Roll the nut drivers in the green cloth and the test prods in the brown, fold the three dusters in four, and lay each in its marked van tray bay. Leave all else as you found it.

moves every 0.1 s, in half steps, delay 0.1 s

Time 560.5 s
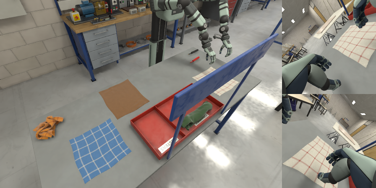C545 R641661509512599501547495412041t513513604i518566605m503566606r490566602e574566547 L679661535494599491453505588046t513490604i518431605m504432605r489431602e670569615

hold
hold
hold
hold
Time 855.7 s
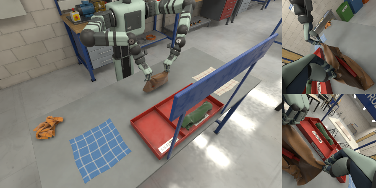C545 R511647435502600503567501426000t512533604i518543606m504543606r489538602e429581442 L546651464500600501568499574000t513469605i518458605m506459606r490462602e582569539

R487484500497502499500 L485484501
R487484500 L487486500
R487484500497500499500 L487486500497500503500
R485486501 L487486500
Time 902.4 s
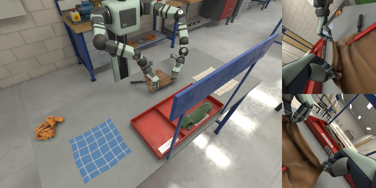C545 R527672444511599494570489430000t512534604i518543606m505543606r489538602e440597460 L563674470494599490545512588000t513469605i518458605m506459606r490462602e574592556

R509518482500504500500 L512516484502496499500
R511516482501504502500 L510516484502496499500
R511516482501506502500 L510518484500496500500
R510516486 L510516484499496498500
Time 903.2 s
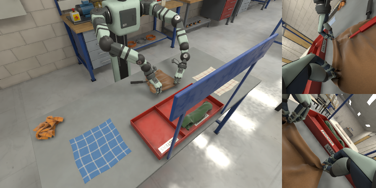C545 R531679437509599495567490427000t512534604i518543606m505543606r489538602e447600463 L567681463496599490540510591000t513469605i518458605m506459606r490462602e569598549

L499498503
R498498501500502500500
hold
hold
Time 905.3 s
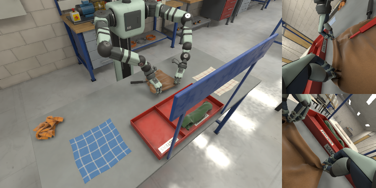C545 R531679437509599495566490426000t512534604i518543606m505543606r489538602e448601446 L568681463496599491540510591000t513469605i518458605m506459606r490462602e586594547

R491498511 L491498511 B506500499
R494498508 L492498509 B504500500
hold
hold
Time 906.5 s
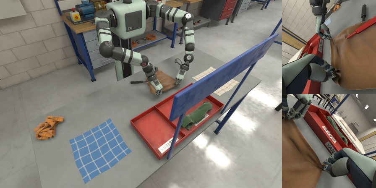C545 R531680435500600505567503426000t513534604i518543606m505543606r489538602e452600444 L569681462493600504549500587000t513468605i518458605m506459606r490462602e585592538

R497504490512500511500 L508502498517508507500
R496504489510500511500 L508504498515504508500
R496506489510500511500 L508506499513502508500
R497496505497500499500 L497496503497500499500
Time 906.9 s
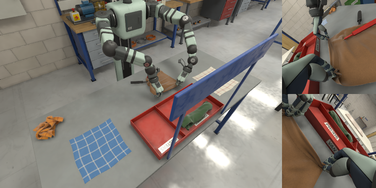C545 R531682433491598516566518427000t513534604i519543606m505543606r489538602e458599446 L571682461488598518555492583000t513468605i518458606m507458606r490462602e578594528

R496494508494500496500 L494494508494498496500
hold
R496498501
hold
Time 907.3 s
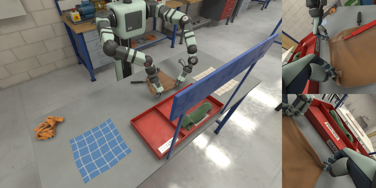C545 R531681434492599515566516427000t513534604i519543606m505543606r489538602e456598445 L570681461488598517555492583000t513468605i518458606m507458606r490462602e579593530

hold
hold
hold
R494498502501500502500t503523489i498485493m499492495r500502500 L501498504502500499500t503473487i498515493m498509495r500498501
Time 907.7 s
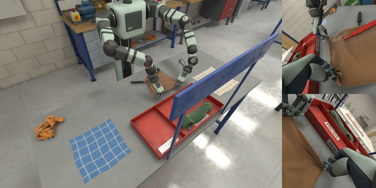C545 R531681433492599515566517427000t513534604i519543606m505543606r489538602e456598445 L570682461488598517555492583000t513468605i518458606m507458606r490462602e579593530

Rt501508496i499497498m498501498r499510501 Lt501488494i499503498m497499498r500493501
Rt500491500i500511500m498511500r500518501 Lt500507499i500488501m496487499r499485501
Rt500484501i500514500m499515500r500516500 Lt499514500i499483500m498485500r499481500
Rt500482502i500516500m499516500 Lt500517500i500483499m498484499r500484500
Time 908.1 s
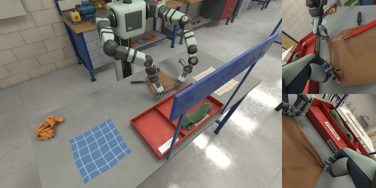C545 R530681433491598515566518427004t513532603i518549606m504549605r489550603e456598445 L571682461488598518555491583004t513468604i518452606m504451605r489453603e579593529

Rt500489501i500509499m500508500r501507499 Lt500511500i500490499m499491500
Rt500496500i500503499 Lt500504500i500497500m499497500
hold
Rt500501500 Lt500499500i500501500
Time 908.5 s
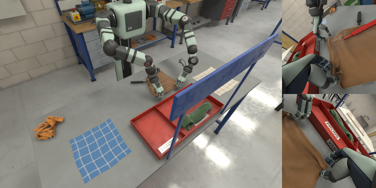C545 R530681433491598515566517427029t513518605i518560605m503560605r490559602e456598445 L571682461488598518555491583030t513482604i518439605m503440605r489440603e579593529

L497498503
hold
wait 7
R497484499497500497500t500496500i500503500m500503500r500503500 L501484502496500499500
R494472496491500492500t500494500i500505500m500506500r500506500 L504472501492502496500
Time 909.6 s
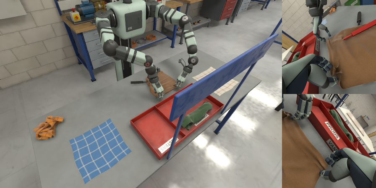C545 R530681433491598515566517427028t513519605i518560605m504560605r490560602e456598445 L571681461488598518555491583028t513481604i518440605m503440605r489440603e579593530

R494466494491500490500i500505500m500505500 L507466502490502495500
R489470499493498492500 L505468503490502495500
R479476513494486496500 L494476502492502496500
R465484528495474497500 L482484502494502496500
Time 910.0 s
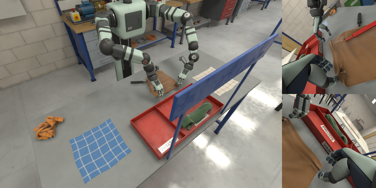C545 R529675432497599509567509427039t513514605i518565605m504565606r490566602e451595443 L572675461491599512556495583028t513481604i518440605m503440605r489440603e583588533

R457488537497468497500 L475488502494502496500
R454488540497466497500e437500493 L476488504494502496500
R457488541497464497500e440500496 L476490504494502496500
R459488541497466497500 L478490503492502496500
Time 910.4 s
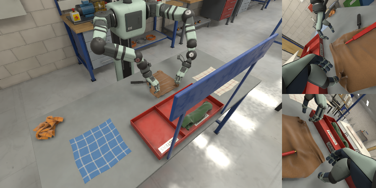C545 R520672440497600505584505446039t513513605i518565605m504565606r490566602e436593441 L568672461495600507557497582028t513481604i518440605m503440605r489440603e584585536

R458488539497466497500 L478488503492502496500
R458488539497466497500 L478488505494502496500
R458488539497466497500 L478490503495500497500
R459488536497470497500 L478490503495500497500
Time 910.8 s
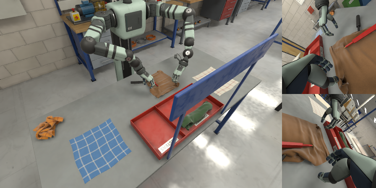C545 R512670447499600501594501466039t513513605i518565605m504565606r490566602e426591441 L564671461498600503558499581028t513481604i518440605m503440605r489440603e585583537

R474492525499480498500 L486492502495502497500
L495496504
hold
hold
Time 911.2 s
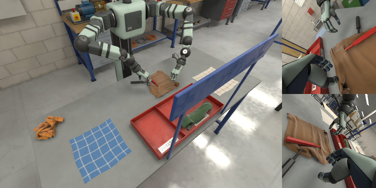C545 R507668452501600500598499481039t513513605i518565605m504565606r490566602e420590442 L561669461500600500559500581028t513481604i518440605m503440605r489440603e586583538

hold
hold
R500502521498486501500t500502500i500497500m500497500r500497500 L479504492500506500500
R505504542498472501500t500507499m500498499 L461512483502510499500
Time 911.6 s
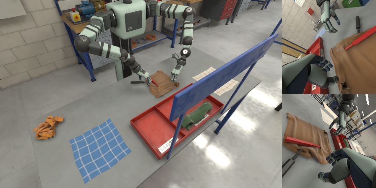C545 R507668452500600500598500481039t513513605i518565605m504565606r490566602e420590442 L561670461500600500559500581028t513481604i518440605m503440605r489440603e586583538

R510506549500466500500t500502500i500499500m500498500r500499500e518510498 L453514479502514499500
R510506549502464499500t500504500i500499500m500499500r500499500e518512498 L454514481500514500500
R509504548500466500500t500498500 L456514481500514500500
R508504550500466500500 L454512481500514500500
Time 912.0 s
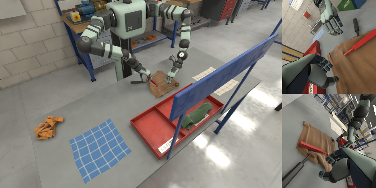C545 R509670461500600500600500504033t513517604i518563605m504563605r490564602e423592442 L552672457500600501566500575028t513481604i518440605m503440605r489440603e581585531

R508504552500466500500t500498500 L454512481499514498500
R510506549500466500500 L457514484499512498500
R512510542501470502500 L469514489
R514514536501476502500 L484514495500502500500
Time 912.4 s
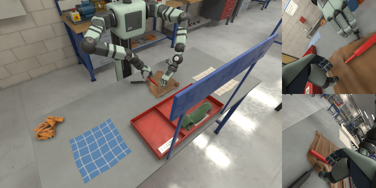C545 R511671472500600500595500530034t512516604i518563605m504563605r490563602e429592441 L542676452501600501573499568028t513481604i518440605m503440605r489440603e574587524

R516516535500478500500 L489516497
R516516535500476500500 L489516499
R516516535500476500500 L489514497
R514514531500480500500e533516504 L489514497e490522495
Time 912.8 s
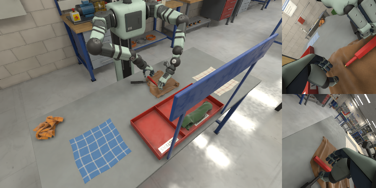C545 R514674479500600500588500547034t512516604i518563605m504563605r490563602e437594441 L539679451501600501574499567028t513481604i518440605m503440605r489440603e572590521

R509508520500488500500 L492508501
hold
L499498503
R499498503
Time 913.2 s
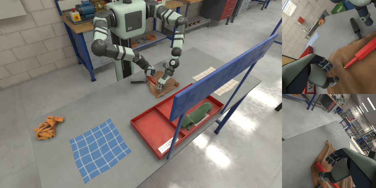C545 R516677483500600500583501556034t512516604i518563605m504563605r490563602e441596442 L538681450501600501574499567028t513481604i518440605m503440605r489440603e571592521

hold
L499502503
L499506503
L501508502
L501508502
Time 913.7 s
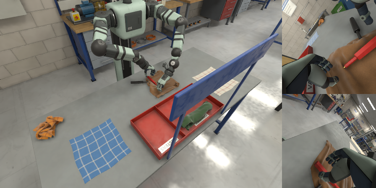C545 R516677483500600500583500556034t512516604i518563605m504563605r490563602e441596442 L538683450501600501574499567028t513481604i518440605m503440605r489440603e570593520

L499508503
R499500503 L499508503
L499506503
L499506504
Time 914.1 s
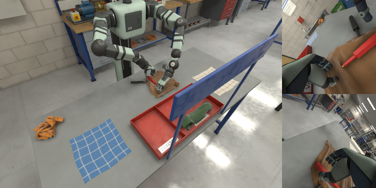C545 R516677483500600500583500556034t512516604i518563605m504563605r490563602e441596442 L538685450501600501574499567028t513481604i518440605m503440605r489440603e570595520

L501508504
L501508502
hold
hold
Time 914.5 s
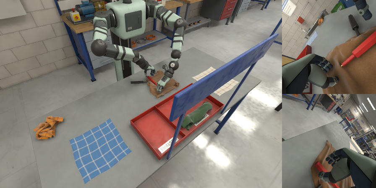C545 R516677483500600500583500556034t512516604i518563605m504563605r490563602e441596442 L538686450501600501574499567027t513481604i518441605m503441605r489440603e569596520

L501498502m500499500
hold
hold
hold
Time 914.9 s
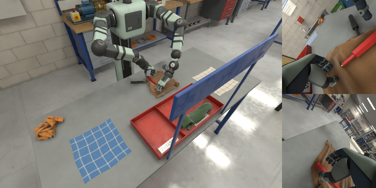C545 R516677483500600500583500556034t512516604i518563605m504563605r490563602e441596442 L538686450501600501574499567028t513481604i518441605m503441605r489440603e569595520

hold
L499500503
hold
L499504504
hold
L499506504
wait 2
Li500499501
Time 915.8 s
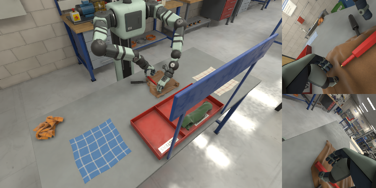C545 R516677483500600500583500556034t512516604i518563605m504563605r490563602e441596442 L538686450501600500574499567028t513481604i518441605m503440605r489440603e569596520

hold
Lm500499501
Lm500500501
hold
Li500498500
hold
R501500502 Li500497500m500499500
R503506501
R503510501
R503510501
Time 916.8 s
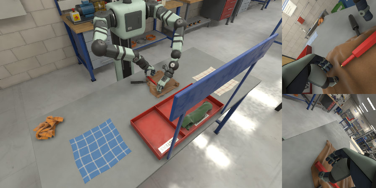C545 R516678483500600500583500556034t512516604i518563605m504563605r490563602e442597442 L538686450501600500574499567028t513481604i518441605m503440605r489440603e569596520

R503510501
R503510501
R503510503
R503510503 Lt499500501i500498501
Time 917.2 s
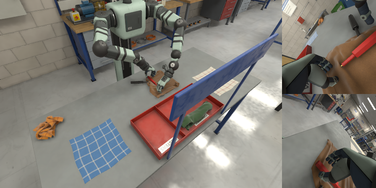C545 R517680484500600500583500556034t512516604i518563605m504563605r490563602e443598442 L538686450501600500574499567028t513481604i518440605m503440605r489440603e569596520

R501510502
R500510500
R500510500
R499512503502498499500
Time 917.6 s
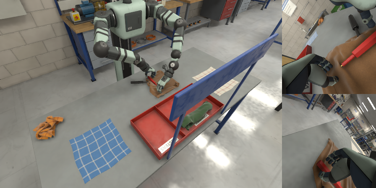C545 R517682484500600500583500555034t512516604i518563605m504563605r490563602e443599443 L538686450501600500574499567027t513480605i517440606m503440605r489440603e569596520

Lt500501500i501498500
R500502500
L501506504
hold
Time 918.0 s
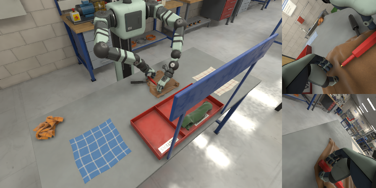C545 R517684484500600501583500556034t512516604i518563605m504563605r490563602e443600443 L538686450501600501574499567028t513480605i518440605m503440605r489440603e569596520

hold
Lt499502499
hold
Rt500503500i500498500m500497500r500498500 Li500499500m500501500
Rt500505500i500496500m500495500r500496500
Ri500496500m500495500r500496500 Lt500498500i499501500r500502499
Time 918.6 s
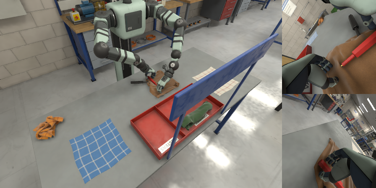C545 R517684484500600501583500556030t513518604i518561605m504560605r490561602e443600443 L538686450501600500574499567029t512482604i518440605m503441605r489440603e569596520

Rt500504500i500496500m500495500r500496500 Lt501493499i499504499m500502499r500506499
Rt500504500i500496500m500495500r500496500 Lt501488498i499507499m500503499r500505500
Rt500504500i500496500m500495500r500496500 L501506504t501489498r500504500
Rt500504500i500496500m500495500r500496500 Lt500494499r500502500
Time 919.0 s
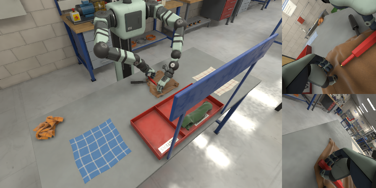C545 R517684483500600501583500556021t513522604i518557605m504555605r490557602e443600443 L538686450500600500574499567018t513474603i517444604m503443604r489445602e569596520

Rt500504500i500496500m500495500r500496500 Lt500500501i500501500m500501500r500503500
Rt500499500i500496500m500499500r500496500 L499506504t500503501i500499501m500501501
Ri500495500r500496500 Lt500504501r500503500
Rt500503499i500499500m500498499r500495500
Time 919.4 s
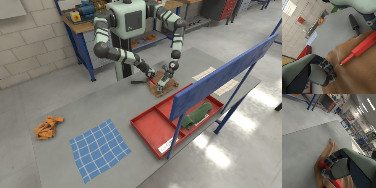C545 R517684484500600501583500556017t513522605i518552605m504552606r490552602e443600443 L538686450501600500574499567014t513473603i517447604m503445604r489448602e569596520

Rt501510498i500497499m500496499r500495500 Lr500502500
Lt500502501
Rr500499500 Lt500502501
Rt500509498r500499499
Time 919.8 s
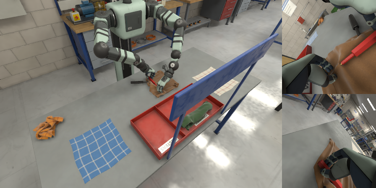C545 R517684484500600501583500556015t513524605i518552605m504551606r490548602e443600443 L538686450501600500574499567015t513474604i517447604m503445605r489450602e569596520

Ri500497499m500497499
hold
Lt500503501
hold
Lr500501500
Lm500500501
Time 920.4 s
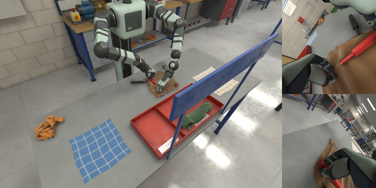C545 R517684484500600501583500556014t513525605i518552605m503551606r490549602e443600443 L538686450501600500574499567016t513475604i517447605m503445605r489451602e569596520

L502508506
hold
L502506506
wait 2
R499500503
R496500508
R495500510
R495500510 Lt499502500
R495500510498500501500
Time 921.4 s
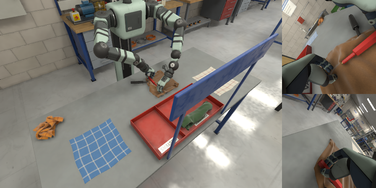C545 R517684484500600501583500556014t513524605i518552605m503551606r490549602e443600443 L538686450501600500574499567016t513475604i517446605m503446605r489451602e569596520

R493500511
R493498511500500500500
R493498511
R494500513
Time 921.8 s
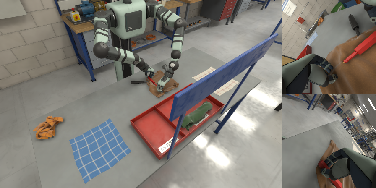C545 R516683486500600500583500556014t512525605i518551605m503551606r490549602e443600443 L538686450501600500574499567016t514475604i517447605m503446605r489451602e569596520

R494500513t503508498m500496498
R495500510
R494500508
R494498508
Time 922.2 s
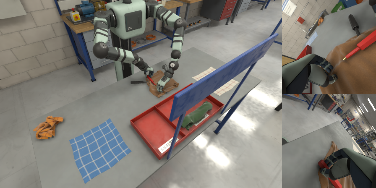C545 R514683488500600500583500556013t513525605i518552605m503550605r490548601e442600443 L538686450501600500574499567017t513476604i517446605m503446605r489451602e569596520

R494498508
R496500508
R497500505
hold
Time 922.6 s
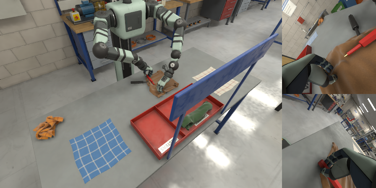C545 R513683490500600500583500556013t514525604i518552605m503550605r490548601e442601443 L538686450501600500574499567017t513476604i517446605m503446605r489451602e569596520

hold
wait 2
Rt500508498i500496499m500498500r500501500
R502500499
hold
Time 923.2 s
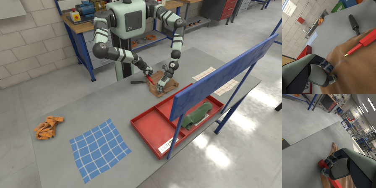C545 R513683490500600500583500556013t514526604i518552605m503551606r490548601e442601443 L538686450501600500574499567017t513476604i517446605m503446605r489451602e569596520

hold
hold
Rt500507498m500496498
hold
hold
